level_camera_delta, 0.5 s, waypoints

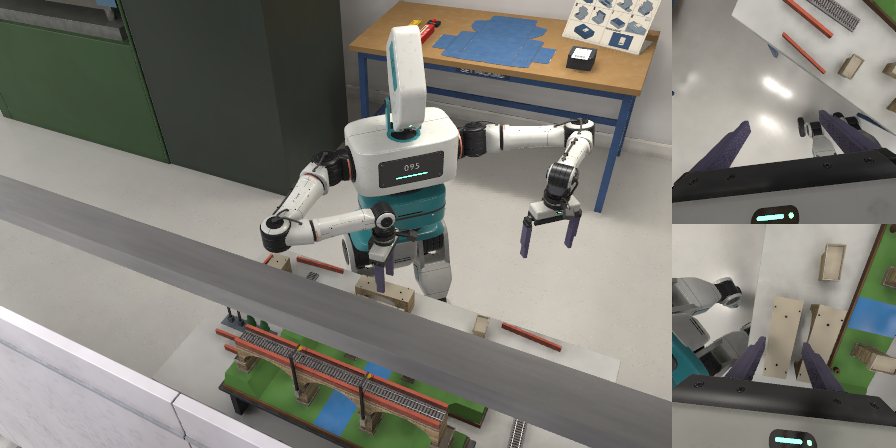R 51 1329 1292, 0 100 -1, -41 -1 -91, 68. L 522 1223 1285, 0 100 0, -97 0 -23, 128. Base. Camera 1444, -5 64 76, 100 8 0

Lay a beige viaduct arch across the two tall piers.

R497546507500504500500 L500500500 B500500500
